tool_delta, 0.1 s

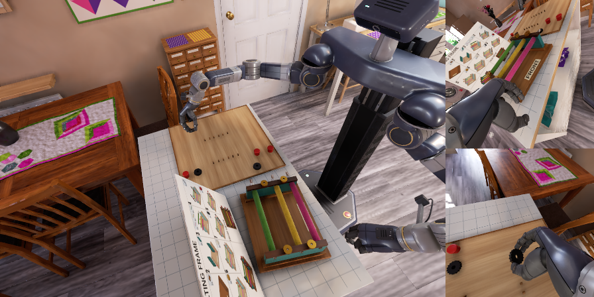R -231 744 775, 14 87 -47, -88 33 34, 29, tips 14 24 124, 24 68 125, 6 68 125, -10 43 56, -22 42 51. L 358 752 222, 0 100 0, 94 0 -35, 32, tips 15 -23 124, 24 -70 125, 6 -70 125, -10 -40 66, -21 -39 59. Base. Camera 1715, -8 76 65, 99 10 0

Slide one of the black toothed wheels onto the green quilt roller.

R511451518512514503485t502521495i498488497m500490496r500500500l501500500 L500500500500500500499t501500500i500501501r500500500l500500499 B500500500
